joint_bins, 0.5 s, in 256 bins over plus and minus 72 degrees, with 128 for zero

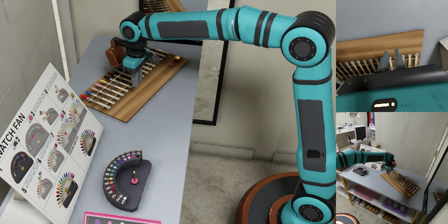R joints 36 13 95 1 72 -4, 643 -415 861, 0 1 -100, 53 85 1, 17. Camera 697 738 1729, -11 -74 -66, -99 12 3

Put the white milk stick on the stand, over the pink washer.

142 141 110 128 132 120 40
